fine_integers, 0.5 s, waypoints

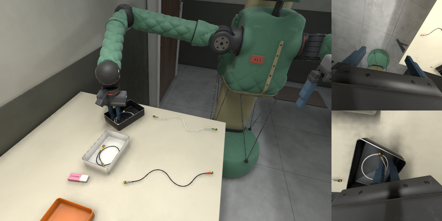R 597 -683 816, 0 0 -100, 15 -99 0, 16. L 736 -37 1084, 0 0 -100, 0 -100 0, 110. Camera 1179 -382 1354, -77 -11 -62, -17 98 4
59711,-68332,81626,-31304,-2344,28,1580,73629,-3650,108447,-31390,-9,36,11000

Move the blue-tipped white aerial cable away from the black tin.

59726,-68336,81240,-31308,-2350,5,0,73610,-3607,108468,-31404,-12,19,11000
